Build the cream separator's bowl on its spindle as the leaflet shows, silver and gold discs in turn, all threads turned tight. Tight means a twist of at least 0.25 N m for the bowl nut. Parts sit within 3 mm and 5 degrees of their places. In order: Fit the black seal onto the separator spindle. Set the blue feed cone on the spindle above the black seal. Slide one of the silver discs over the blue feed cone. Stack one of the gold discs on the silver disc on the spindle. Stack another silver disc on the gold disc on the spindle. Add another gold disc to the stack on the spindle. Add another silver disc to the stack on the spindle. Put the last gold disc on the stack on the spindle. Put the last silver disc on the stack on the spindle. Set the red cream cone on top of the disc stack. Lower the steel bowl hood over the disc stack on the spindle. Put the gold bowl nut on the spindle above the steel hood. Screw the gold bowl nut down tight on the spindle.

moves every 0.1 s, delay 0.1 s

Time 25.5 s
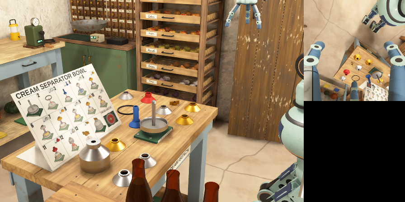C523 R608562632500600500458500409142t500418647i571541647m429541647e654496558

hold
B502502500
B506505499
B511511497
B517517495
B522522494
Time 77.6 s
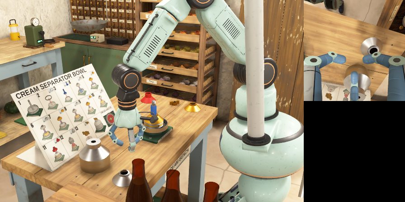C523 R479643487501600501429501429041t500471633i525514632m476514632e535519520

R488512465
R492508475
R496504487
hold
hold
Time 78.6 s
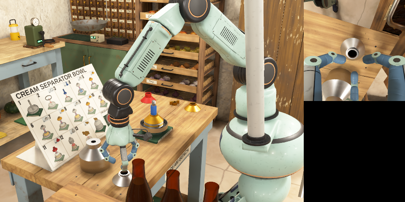C523 R475649474500600500429500429041t500471633i525514632m476514632e529528510

R503523502t500507500i496498501m504498501
R502520500
R501515500500501501500i496498500m504497500
R500508500t500503500i495497500m505497500
R500503500500500500500t500497500i499500500m501500500
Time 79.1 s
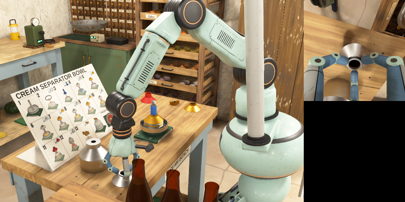C523 R476659474500600500429500430032t500477633i522512633m479512632e525533508

Rt500501498i494497497m505497497
hold
hold
R500498501m504498499
R500493501
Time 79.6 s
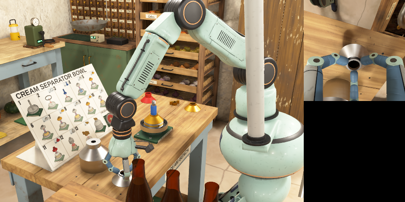C523 R476659474500600500429500430030t500477631i520511632m480511631e525533508

R501483503t500502500
R503475508t500503499i497498499m504498498
R507470522t500504499i496497499m505498498
R511471535t500505498i495497498m506497497
R514472544i494496497m506496497
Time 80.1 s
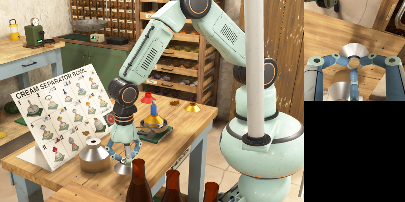C523 R478648481500600500429500430028t500478632i519510632m482511632e530526513

R515473547t500506497i493495496m507495496
R515474548i492495496
R515474547t500507496i492494495m508494495
R515474547
R515474548t500508496i491493494m510494494
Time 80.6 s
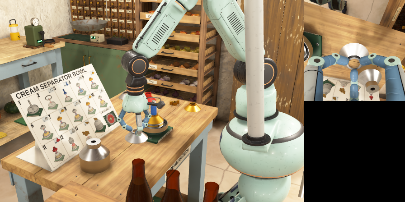C523 R486633506499600499429499430027t500478632i519510632m481510632e543511528

R516475547
R515475547t500509495i489493493m511493493
R515476548
R515478549
R516485550
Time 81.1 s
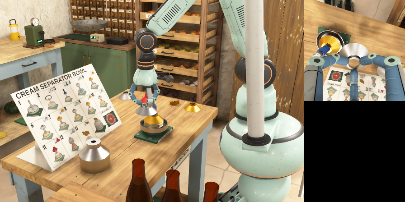C523 R495620532499600499429499430027t500478633i519510632m482510632e560502540

R515491549
R513497540
R509500529
R504501516t500510494i490492493m511492492
R501501505
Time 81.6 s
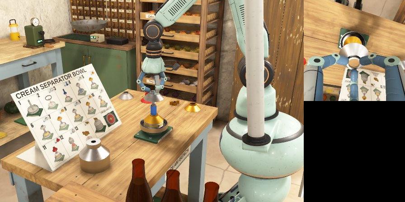C523 R501617553499600499429499429027t500478633i519510632m481510632e569499545

hold
R500500500
R500501500
R499509500
R499518500
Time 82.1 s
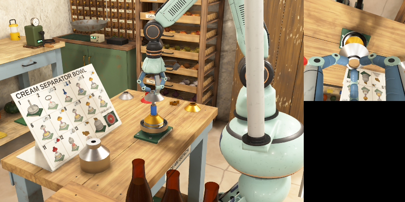C523 R502617554500600500429500430027t500478633i519510632m481510632e569500545

R499527501
R499531500
R499531500
R500528500
R500524500i491491494
